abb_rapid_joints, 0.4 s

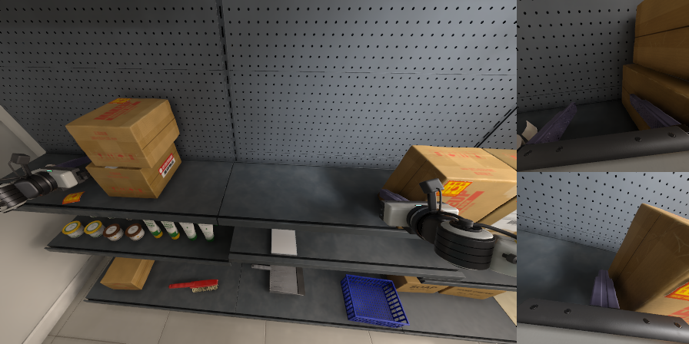R joints 93 75 -122 127 3 -57 -89, 543 -358 965, 87 -14 -48, -7 -99 15, 0. L joints 52 70 -74 44 14 35 -105, 635 647 970, 96 -11 -24, -10 -99 8, 127. Torso joints 393. Base. Head 5 41. Camera 154 7 1370, 75 6 -66, 8 -100 0
T_ROB_R: MoveAbsJ [93.0,75.1,-121.5,126.8,2.7,-57.2,-89.4], vmax, fine, tool0;
T_ROB_R: g_MoveTo 0.0;
T_ROB_L: MoveAbsJ [52.3,70.0,-74.0,44.2,13.9,34.6,-105.0], vmax, fine, tool0;
T_ROB_L: g_MoveTo 127.1;
Set_torso [393.5];
Set_base [0.0,0.0,0.0];
Set_head [4.6,41.2];

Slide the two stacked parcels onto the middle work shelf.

T_ROB_R: MoveAbsJ [108.6,73.6,-113.2,128.4,39.6,-64.2,-111.4], vmax, fine, tool0;
T_ROB_L: MoveAbsJ [38.4,77.1,-60.8,72.9,28.3,15.8,-122.2], vmax, fine, tool0;
T_ROB_L: g_MoveTo 128.0;
Set_head [4.5,41.1];
